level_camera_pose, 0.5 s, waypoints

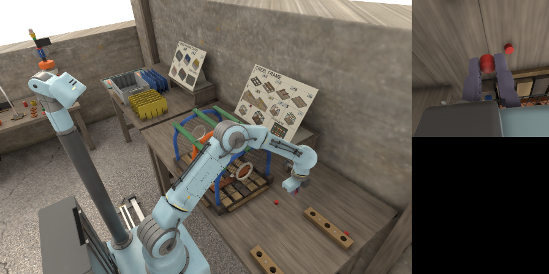R 325 846 711, -1 100 0, -84 -1 -54, 16. Base. Camera 950, -5 60 80, 100 8 0
R581711428499600500416499446016 B500500500

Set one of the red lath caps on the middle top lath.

R562669443499600500416499446000
